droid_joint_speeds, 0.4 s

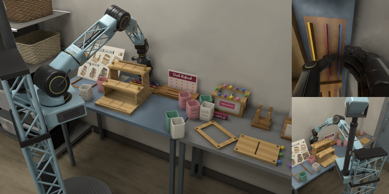R joints -13 61 23 77 -30 41 19, 812 367 72, 11 6 -99, 89 44 12, 22, tips 0 -24 176, 30 22 178, 0 22 178, -30 22 178. Torso joints 598. Base. Camera -137 -1249 1020, 43 74 -52, 85 -52 -3

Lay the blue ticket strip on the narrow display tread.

[0.00, 0.11, 0.01, -0.04, -0.07, -0.04, 0.04, 0.97, 0.000, 0.012, 0.000, 0.000, -0.013, 0.000, 0.000, -0.017, 0.000, 0.000, -0.013, 0.000, 0.002, 0.000, 0.000, 0.000]
